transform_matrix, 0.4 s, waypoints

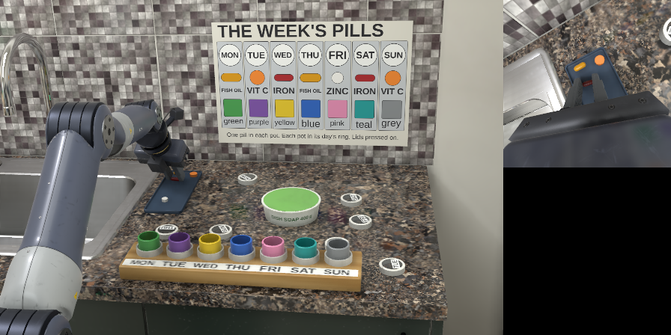R 809 29 877, 56 -7 -82, -12 -99 0, 21. Base. Camera -657 -502 1535, 90 21 -39, 21 -98 -4
matrix: 0.818 -0.125 0.561 0.809 -0.106 -0.992 -0.067 0.029 0.565 -0.005 -0.825 0.877; gripper: 0.021
base: 0.000 0.000 0.000

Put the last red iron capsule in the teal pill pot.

matrix: 0.814 -0.165 0.557 0.794 -0.138 -0.986 -0.090 0.015 0.564 -0.004 -0.826 0.906; gripper: 0.000
